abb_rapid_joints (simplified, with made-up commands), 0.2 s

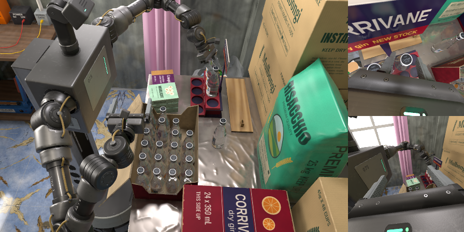R joints 45 55 -4 140 -44 37 -82, 328 -159 552, -11 99 -7, 99 12 11, 110. L joints 95 70 -103 110 -44 -13 -76, 587 401 267, 60 -23 -77, -35 -94 0, 54. Torso joints 800. Base. Camera 585 -768 1279, -11 62 -78, 98 20 1
T_ROB_R: MoveAbsJ [44.6,55.1,-4.4,139.9,-43.6,36.8,-81.8], v10, fine, tool0;
T_ROB_R: g_MoveTo 110.0;
T_ROB_L: MoveAbsJ [94.7,69.5,-102.6,109.7,-43.5,-13.1,-75.7], v10, fine, tool0;
T_ROB_L: g_MoveTo 53.8;
Set_torso [800.5];
Set_base [0.0,0.0,0.0];

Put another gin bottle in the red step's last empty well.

T_ROB_R: MoveAbsJ [43.9,55.2,-4.2,140.0,-43.6,36.9,-82.3], v20, fine, tool0;
T_ROB_L: MoveAbsJ [99.9,69.9,-102.8,113.7,-47.4,-12.8,-71.5], v200, fine, tool0;
Set_torso [803.0];
